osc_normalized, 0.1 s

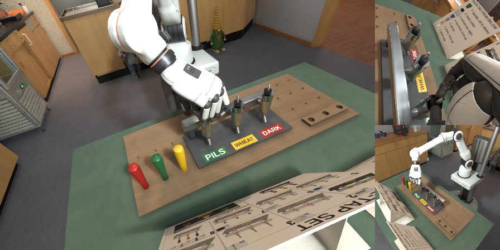R 652 -116 149, -1 0 -100, 63 77 0, 6, tips 25 46 154, 25 84 156, 9 64 89, -14 60 80, -31 59 73. Base. Camera 1019 -261 518, -69 16 -70, 36 92 -14

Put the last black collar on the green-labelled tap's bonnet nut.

[0.000, 0.000, 0.000, 0.000, 0.000, 0.000, 0.89, 0.001, -0.007, 0.001, -0.001, 0.006, 0.000, 0.000, 0.000, 0.000, 0.000, 0.000, 0.000, 0.000, 0.000, 0.000, 0.000, 0.000, 0.000]
